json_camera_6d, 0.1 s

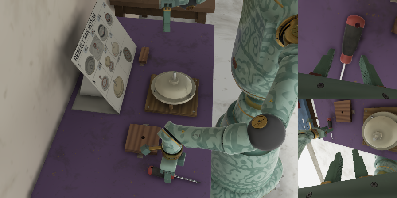R 64 -254 1264, 2 98 19, -5 -19 98, 22. L 72 253 1213, 0 68 73, 26 -71 66, 52. Base. Camera 1090, 0 -68 -73
{"right": {"position": [0.064, -0.254, 1.264], "rotation": [-0.999, 0.028, -0.043, -0.047, -0.192, 0.980], "gripper": 0.022}, "left": {"position": [0.072, 0.253, 1.213], "rotation": [-0.967, -0.187, 0.174, 0.255, -0.709, 0.658], "gripper": 0.052}, "base": [0.000, 0.000, 0.000]}

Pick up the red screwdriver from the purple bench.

{"right": {"position": [0.064, -0.254, 1.264], "rotation": [-0.999, 0.028, -0.043, -0.047, -0.193, 0.980], "gripper": 0.022}, "left": {"position": [0.073, 0.262, 1.222], "rotation": [-0.967, -0.188, 0.173, 0.255, -0.708, 0.659], "gripper": 0.052}, "base": [0.000, 0.000, 0.000]}
